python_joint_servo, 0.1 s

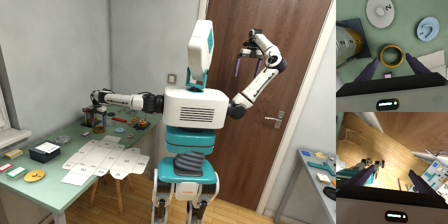R joints 0 146 20 73 -35 115 -172, 331 -385 1358, 0 0 -100, 0 -100 0, 128. L joints 77 66 -94 43 98 -76 -46, 451 648 848, 0 -1 -100, -39 -92 1, 100. Torso joints 388. Base. Camera -926 209 1566, 92 -7 -38, -4 -100 9
right.servo_j([0.005, 2.552, 0.354, 1.280, -0.612, 2.012, -3.009])
right.gripper.move(0.128)
left.servo_j([1.350, 1.144, -1.646, 0.748, 1.718, -1.321, -0.811])
left.gripper.move(0.100)
torso.move(0.388)
base.move(0.000, 0.000, 0.000)

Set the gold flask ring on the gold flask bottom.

left.servo_j([1.326, 1.140, -1.644, 0.750, 1.718, -1.293, -0.805])
left.gripper.move(0.103)
